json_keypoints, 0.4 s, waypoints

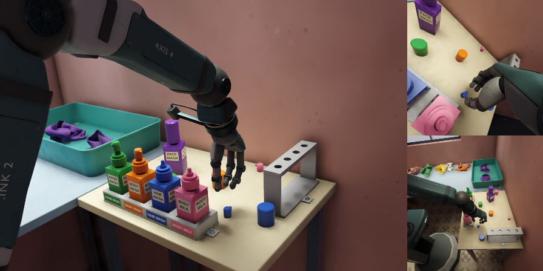R 581 48 881, -27 1 -96, 96 2 -27, 26, tips 15 26 124, 24 67 125, 6 68 125. Base. Camera 7 -395 1269, 71 61 -35, 63 -78 -7
{"arm": {"points": [614.4, 46.7, 996.6, 559.3, 47.8, 887.5, 603.5, 48.7, 874.9], "thumb": [15.0, 26.5, 124.1], "index": [23.8, 67.1, 124.9], "middle": [5.8, 67.8, 124.7]}, "base": [0.0, 0.0, 0.000]}

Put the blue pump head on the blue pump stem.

{"arm": {"points": [615.4, 42.1, 952.9, 560.1, 43.7, 843.9, 604.8, 44.2, 831.2], "thumb": [15.2, 26.0, 124.1], "index": [23.8, 67.0, 124.9], "middle": [5.9, 67.7, 124.7]}, "base": [0.1, 0.0, 0.000]}
